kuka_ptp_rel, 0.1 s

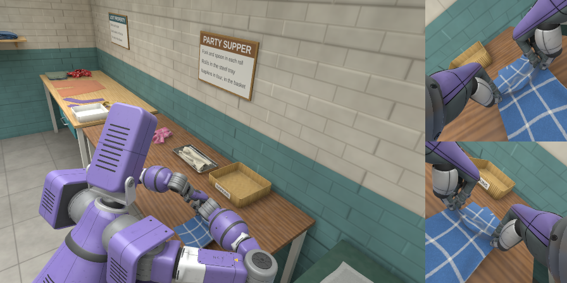R joints 112 60 -88 131 46 -76 78, 488 -161 71, 1 5 -100, 100 -2 1, 0, tips 14 32 124, 18 47 124, 4 48 124, -12 47 122. L joints 100 24 -73 113 42 -84 62, 511 -40 71, 0 -5 -100, -94 34 -1, 0, tips 15 -38 124, 17 -52 126, 5 -47 124, -13 -47 122. Torso joints 342. Base. Camera -230 -598 937, 72 51 -46, 60 -79 7

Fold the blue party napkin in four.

R: PTP_REL {A1 0.76, A2 -0.11, A3 0.54, A4 0.29, A5 0.73, A6 -0.92, A7 0.08}
L: PTP_REL {A1 0.93, A2 0.13, A3 0.01, A4 0.35, A5 0.64, A6 -0.10, A7 0.39}
